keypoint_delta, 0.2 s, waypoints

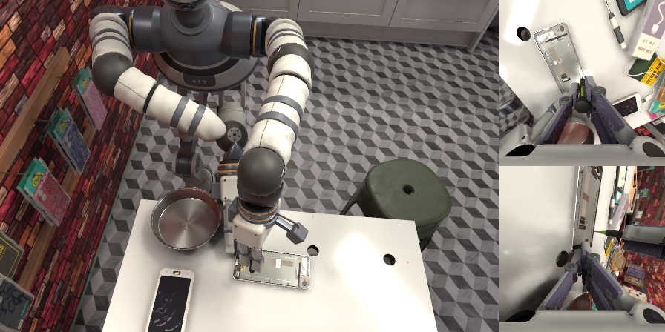R -15 722 314, 5 55 -83, 4 -83 -55, 0. L 21 657 264, -2 99 -16, -45 -15 -88, 10. Camera 745, 2 81 59, 100 -2 0

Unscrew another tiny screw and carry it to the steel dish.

R500503499500502502500502502 L499504499514501509486499495
